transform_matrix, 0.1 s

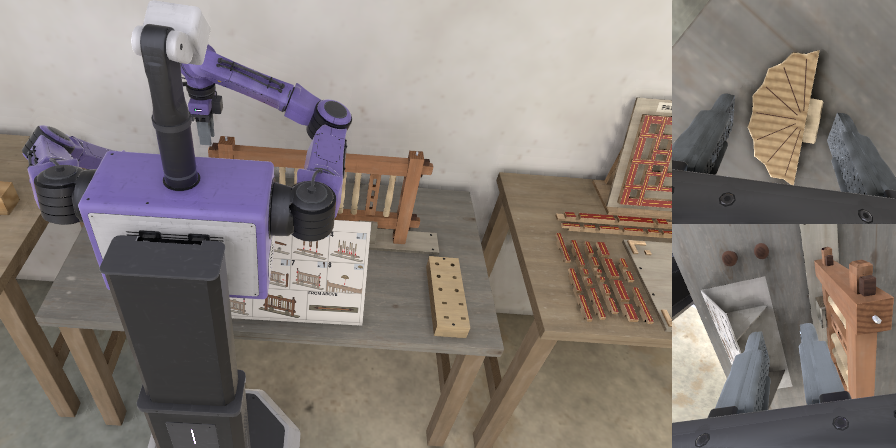R 420 39 438, -1 -1 -100, 100 -2 -1, 28. L 615 383 23, 32 18 -93, 50 -87 0, 78. Base. Camera -744 -264 1276, 72 -3 -69, 2 -100 7
right matrix: 0.015 1.000 -0.006 0.420 1.000 -0.016 -0.009 0.039 -0.009 -0.006 -1.000 0.438; gripper: 0.028
left matrix: 0.806 0.498 0.320 0.615 0.465 -0.867 0.179 0.383 0.367 0.005 -0.930 0.023; gripper: 0.078
base: 0.000 0.000 0.000

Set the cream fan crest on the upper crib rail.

right matrix: 0.016 1.000 -0.006 0.419 1.000 -0.016 -0.008 0.039 -0.008 -0.006 -1.000 0.437
left matrix: 0.805 0.497 0.324 0.616 0.464 -0.868 0.180 0.384 0.370 0.005 -0.929 0.019
